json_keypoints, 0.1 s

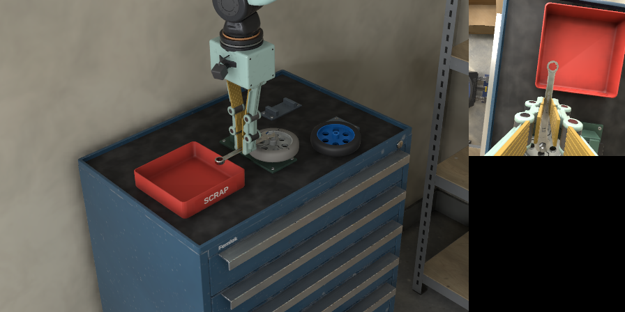R 907 240 95, 0 -1 -100, 100 1 0, 13. Camera -209 1211 1001, 65 -54 -54, -66 -75 -3
{"arm": {"points": [906.9, 240.5, 215.0, 890.4, 239.7, 95.1, 923.1, 240.2, 95.0]}}

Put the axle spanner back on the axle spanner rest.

{"arm": {"points": [921.9, 214.8, 233.3, 911.7, 214.7, 113.3, 931.8, 215.0, 113.3]}}
